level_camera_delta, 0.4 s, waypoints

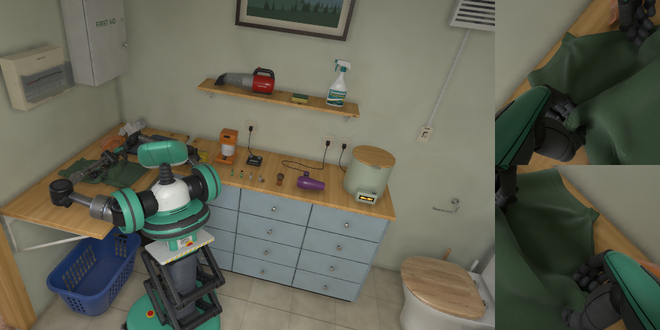R -673 1133 1741, -1 100 0, -99 -1 12, 43, tips 15 18 124, 21 76 125, 4 76 125, -13 77 122, -28 79 109. L -717 1134 1563, 0 100 0, 86 1 -51, 10, tips 17 -43 119, 21 -66 123, 4 -70 124, -13 -71 122, -28 -73 109. Base. Camera 2011, 5 52 85, 99 -10 0

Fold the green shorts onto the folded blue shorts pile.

R500503500500500500486t501514498i500493499m501496499r500494500l500494500 L500502500500500500514t498515505i500497501m500499502r500502501l500502500 B500500500
